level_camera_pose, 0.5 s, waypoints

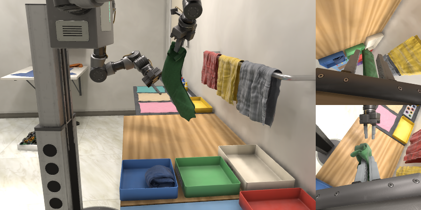R 88 81 1181, -19 79 58, 65 -34 68, 6. L 31 307 1364, 58 57 -58, 77 -62 14, 41. Base. Camera 537, 0 28 96, 100 -1 0
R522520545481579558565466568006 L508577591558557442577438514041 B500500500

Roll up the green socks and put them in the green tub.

R523520546480582554545459579004
